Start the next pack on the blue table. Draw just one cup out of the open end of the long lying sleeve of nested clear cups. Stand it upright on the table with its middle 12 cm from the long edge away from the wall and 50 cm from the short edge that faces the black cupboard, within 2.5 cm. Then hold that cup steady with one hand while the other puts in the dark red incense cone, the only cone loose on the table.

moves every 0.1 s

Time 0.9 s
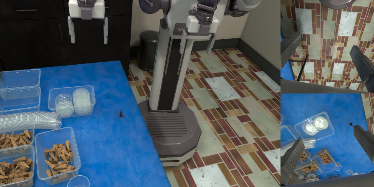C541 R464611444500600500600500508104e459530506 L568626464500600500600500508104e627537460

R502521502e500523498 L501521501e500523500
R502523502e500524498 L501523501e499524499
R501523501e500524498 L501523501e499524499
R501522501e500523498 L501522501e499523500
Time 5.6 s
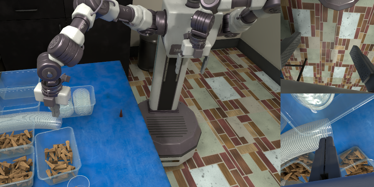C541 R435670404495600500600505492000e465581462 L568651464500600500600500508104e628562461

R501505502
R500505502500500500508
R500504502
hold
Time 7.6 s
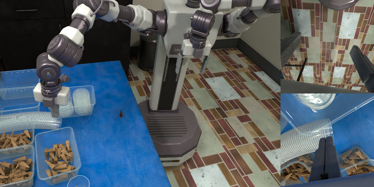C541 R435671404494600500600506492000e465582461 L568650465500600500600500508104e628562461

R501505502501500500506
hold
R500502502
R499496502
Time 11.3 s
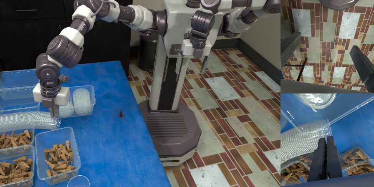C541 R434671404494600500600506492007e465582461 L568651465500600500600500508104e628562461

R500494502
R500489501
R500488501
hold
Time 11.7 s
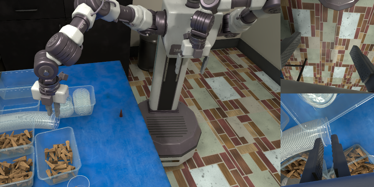C541 R434668404494600501600506492017e466581461 L568651464500600500600500508104e628562461

hold
hold
hold
R494499501500500499483
R485499502500500498500
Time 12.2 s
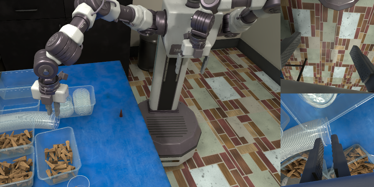C541 R433667404495600501600505492016e466581460 L568651464500600500600500508104e628562461

R474500504499500498500
R467501505499500497500
R468502504499500497500
R475503503500500498500
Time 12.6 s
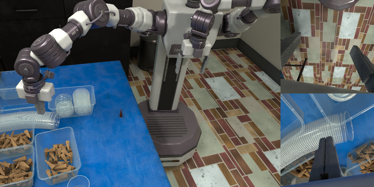C541 R421668405499600500600501492000e466589457 L568651465500600500600500508104e628562461

R487506502
R496508502
R505506502499501500500
R511502502499502500500
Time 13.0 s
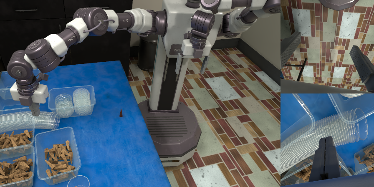C541 R418670405500600500600500492000e465593455 L568651464500600500600500508104e628562461

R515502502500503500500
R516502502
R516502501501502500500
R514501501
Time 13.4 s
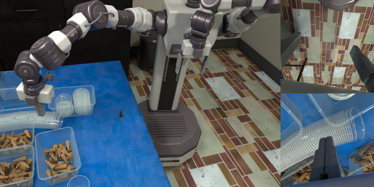C541 R423670405499600500599501489000e465589457 L568651465500600500600500508104e628562461

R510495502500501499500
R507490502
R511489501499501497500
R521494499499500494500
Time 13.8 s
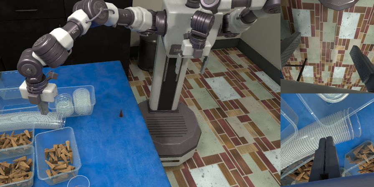C541 R426668405501600500599499488000e465586459 L568651464500600500600500508104e628562461

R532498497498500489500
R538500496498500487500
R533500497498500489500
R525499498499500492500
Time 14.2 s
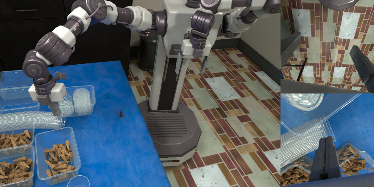C541 R439668403516599498598484488000e463585461 L568651464500600500600500508104e628562461

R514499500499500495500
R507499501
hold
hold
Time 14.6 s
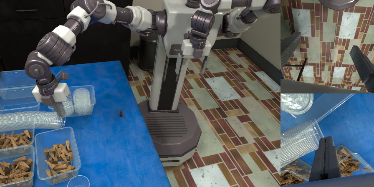C541 R443668403521598497597479488000e462585462 L568651464500600500600500508104e628562461

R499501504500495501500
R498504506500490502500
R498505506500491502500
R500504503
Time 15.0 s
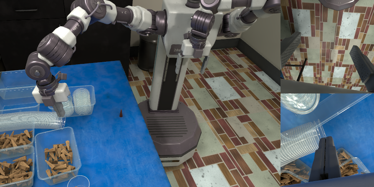C541 R442670404519598499598481497000e462585462 L568651464500600500600500508104e628562461

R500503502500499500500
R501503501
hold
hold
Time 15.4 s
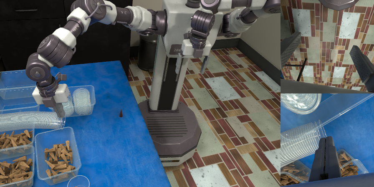C541 R442671404519598499598481498000e462586461 L568651465500600500600500508104e628562461

hold
hold
R499502502
R496502502
R492502502501500503500
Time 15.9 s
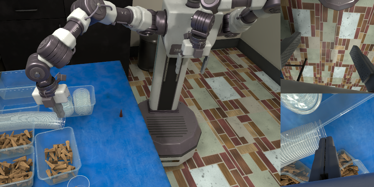C541 R441671405519598499598481498000e462586461 L568651465500600500600500508104e628562461

R490501502501500505522
R491500502500500506500
R494499502500501505500
R497499502
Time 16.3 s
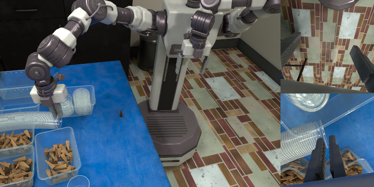C541 R438670405513599500599487498014e463586461 L568651465500600500600500508104e628562461

R499499502
R500494502
R500487502
R501486501
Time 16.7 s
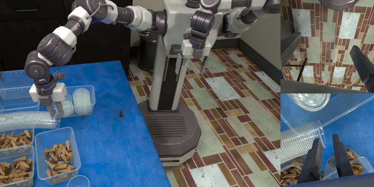C541 R437668405512599500599488497022e464584461 L568651464500600500600500508104e628562461

hold
hold
hold
hold
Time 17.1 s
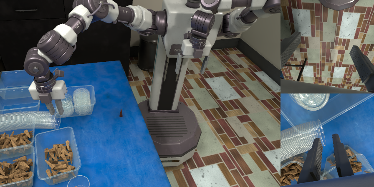C541 R437667405512599500599488497022e465583461 L568651464500600500600500508104e628562461

R492503502500500508478
R485507502501501515500
R487508502501501515500
R494508501501501510500
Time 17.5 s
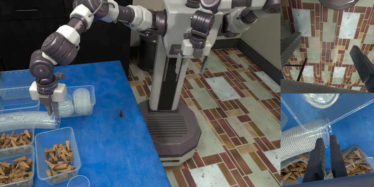C541 R433669405498600501600502496008e465582461 L568651465500600500600500508104e628562461

R498508501500500506500
R500508502
R501506502
R500505502500500499513
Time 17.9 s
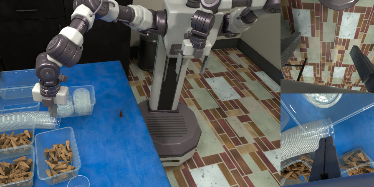C541 R433671405492600500600508496000e465582461 L568650465500600500600500508104e628562461

hold
R500502502
R500495502
R499489502
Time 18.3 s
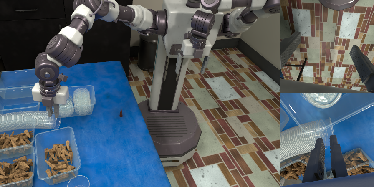C541 R433670405493600500600507496013e465582461 L568651465500600500600500509104e627562461

R500488501
hold
hold
hold
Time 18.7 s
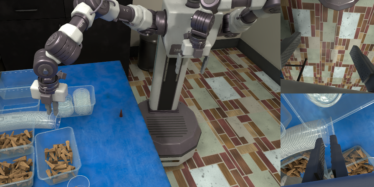C541 R433668405493600500600507496013e465581462 L568651465500600500600500508104e628562461

hold
R507502500500501500500
R513504500500502501500
R512506500
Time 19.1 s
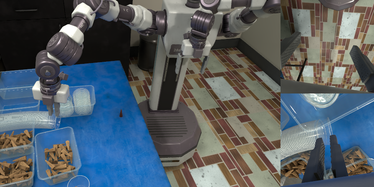C541 R435669405493600501600507495013e465581462 L568651464500600500600500508104e628562461

R507506501
R506504501
R509501501
R508499500
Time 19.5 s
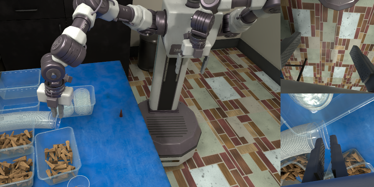C541 R437671404492600501600508495013e465581462 L568651464500600500600500508104e628562461

hold
hold
hold
R496499502
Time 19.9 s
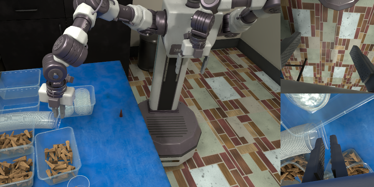C541 R438671404493600501600507495013e465581462 L568651464500600500600500508104e628562461

R491499502500500500497
R488499503
R489498502
R494492502
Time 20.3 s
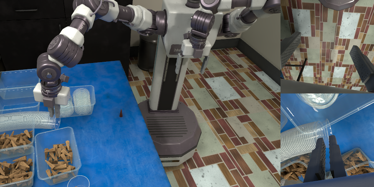C541 R434670405493600501600507495010e465582461 L568651464500600500600500508104e628562461

R500487501500500500510
R503488501501497501500
R504493501503492502500
R504497502505487503500
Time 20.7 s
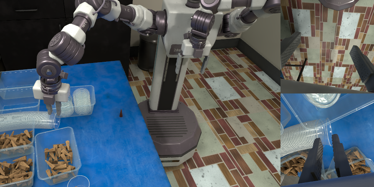C541 R434667405491600503600509502020e467580461 L568651465500600500600500508104e628562461

R504498502507484504500
R505498502507483505500
R505498502507482505500
R505497502507481505500
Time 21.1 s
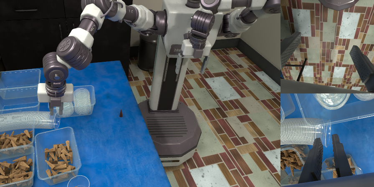C541 R436667405483598509595514526020e473579457 L568651464500600500600500508104e628562461

R505497502508482505500
R505497501508482505500e511507487
R505498501508482505500e506511489
R504498501508481505500e503512491
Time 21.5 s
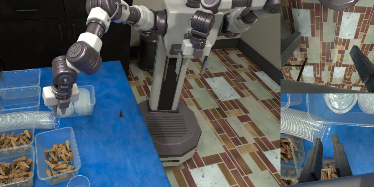C541 R437666405473595514584516551020e477579453 L568651464500600500600500508104e628561461

R504498501508481505500e505509492
R505497501508482505500e505508493
R505497501507482505500e503506494
R505497501508482505500e504505495
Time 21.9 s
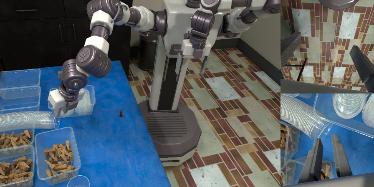C541 R439665405463592515567515573020e478581451 L568651464500600500600500508104e628562461

R505497501508482504500e504503496
R505497500508481505500e504502496
R505497500507481505500e502502497
R505497499507482505500e503501498
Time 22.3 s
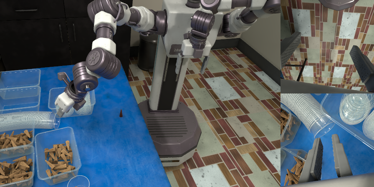C541 R440665404453587514545511589020e479581451 L568651464500600500600500508104e628562461

R504496499508482505500e503501499
R505496499508482505500e503500498
R504498500507482504500e501500499
R500503500506484504500
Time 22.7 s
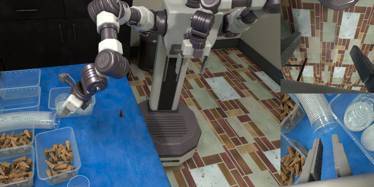C541 R442664404444583509521503598020e479580451 L568651464500600500600500508104e628562461

R495509501505488503500
R491515502503493502500
R489517503e500507496
R492511503
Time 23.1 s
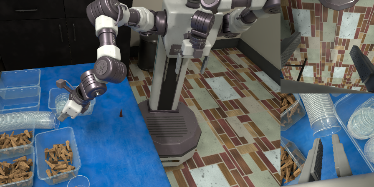C541 R438670404442581507512500599020e478582451 L568651464500600500600500508104e628562461

R497503502
hold
hold
hold
R496505501500499501506
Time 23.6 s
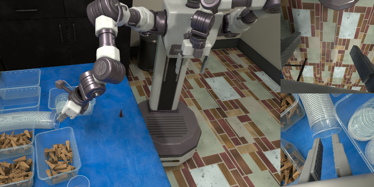C541 R437671404442581507512500599020e478582451 L568651464500600500600500508104e628562462

R492511502500497502500
R489514503500497503500
R490513503500497502500
R491511502
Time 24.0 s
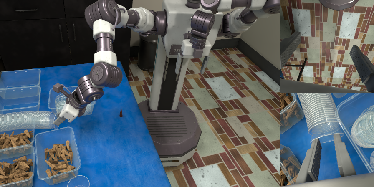C541 R433676404439579505509500600026e476585451 L568651464500600500600500508104e628562461

R493509502500499501511
R496504502
hold
hold
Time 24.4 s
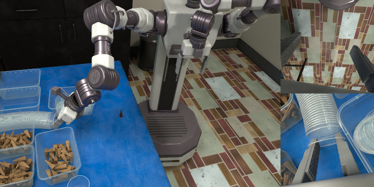C541 R431678405438579505508500600033e475587450 L568651464500600500600500508104e628562461

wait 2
R501499501
R503499501
R506499501
R509498500
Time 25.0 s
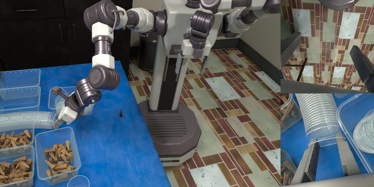C541 R432678405438579505508500600034e476587450 L568651464500600500600500508104e628562461

R510498500
hold
hold
hold
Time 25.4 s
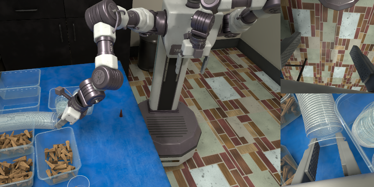C541 R434678404438579505508500600034e477586450 L568651464500600500600500508104e628562461

R502499501499500493500
R504499500499500488500
R506499500499500489500
R508499500
